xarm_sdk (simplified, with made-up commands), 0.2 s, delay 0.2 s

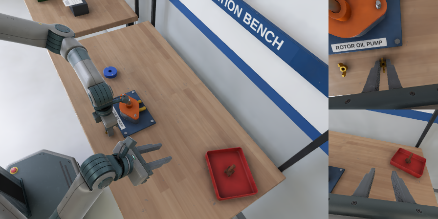R 591 -432 188, 81 6 -58, 8 -100 0, 46. L 490 -171 14, 0 0 -100, 3 -100 0, 17. Camera 384 -684 910, 35 46 -82, 86 -51 8
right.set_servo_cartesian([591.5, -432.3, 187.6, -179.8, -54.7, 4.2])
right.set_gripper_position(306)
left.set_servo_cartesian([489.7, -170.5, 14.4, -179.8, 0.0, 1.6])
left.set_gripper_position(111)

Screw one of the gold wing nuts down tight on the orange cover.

left.set_servo_cartesian([490.4, -170.7, 24.3, -179.7, 0.1, 2.1])
left.set_gripper_position(2)
